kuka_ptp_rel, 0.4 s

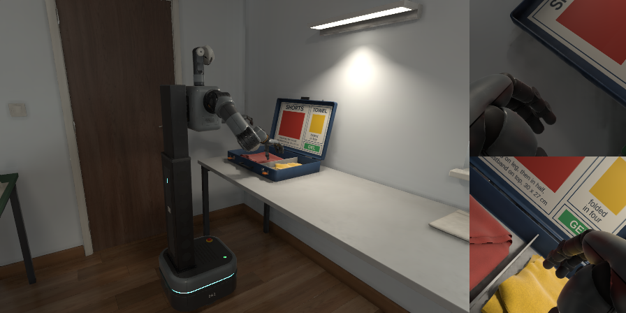R joints -1 60 -45 130 -12 -52 71, 475 -174 125, 28 4 -96, 95 13 28, 80, tips 17 -2 123, 28 95 125, 6 95 125, -17 95 121. L joints 2 56 -11 104 39 -17 6, 653 375 225, 63 -3 -77, -72 33 -61, 41, tips 16 -18 124, 26 -75 125, 6 -75 125, -15 -76 121. Torso joints 729. Base. Camera -612 -1503 561, 50 83 -26, 86 -51 0

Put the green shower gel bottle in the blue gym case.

R: PTP_REL {A1 -0.02, A2 -0.05, A3 -0.03, A4 -0.07, A5 -0.07, A6 0.05, A7 0.02}
R: GRIP(79.6)
L: PTP_REL {A1 7.37, A2 -16.36, A3 3.57, A4 -6.75, A5 -11.20, A6 -15.68, A7 2.36}
